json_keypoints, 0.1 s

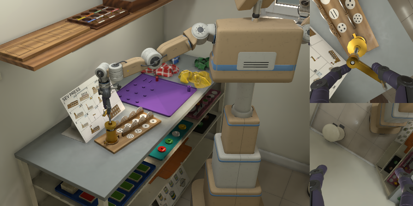R 360 -388 417, 0 0 -100, 0 100 0, 126, tips 0 -74 146, 0 74 147. L -164 776 247, 1 0 -100, -91 -40 -1, 38, tips 0 28 146, 0 -27 147. Base. Camera -1754 487 1285, 85 2 -53, 2 -100 0
{"right": {"points": [360.3, -388.2, 536.5, 360.1, -461.4, 416.6, 360.1, -315.3, 416.5], "thumb": [0.0, -74.4, 146.1], "index": [0.0, 73.7, 146.7]}, "left": {"points": [-165.1, 776.6, 367.2, -190.5, 764.5, 246.9, -137.1, 788.1, 247.5], "thumb": [0.0, 27.9, 145.9], "index": [0.0, -27.1, 146.8]}, "base": [0.0, 0.0, 0.000]}

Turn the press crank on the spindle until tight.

{"right": {"points": [360.3, -388.3, 536.7, 360.0, -461.4, 416.7, 360.0, -315.3, 416.7], "index": [0.0, 73.6, 146.8]}, "left": {"points": [-158.1, 784.9, 367.7, -186.7, 786.9, 247.7, -129.3, 783.2, 247.8], "thumb": [0.0, 26.9, 145.6], "index": [0.0, -27.0, 146.7]}, "base": [-0.1, 0.0, 0.000]}
